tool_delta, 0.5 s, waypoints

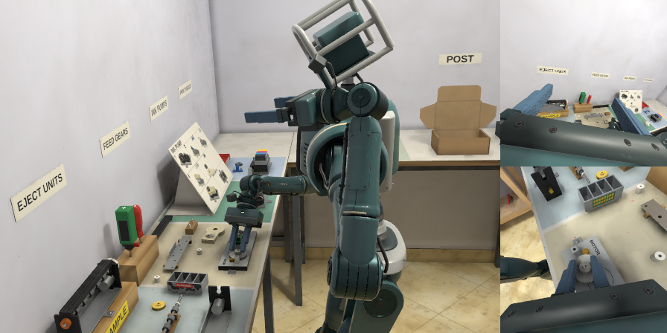R -82 732 1382, -25 75 -61, -92 1 39, 26. L 20 218 987, -85 12 51, 51 -3 86, 110. Base. Camera 780, -2 32 95, 100 6 0

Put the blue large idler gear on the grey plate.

R472538426485501516518 L500500500 B500500500
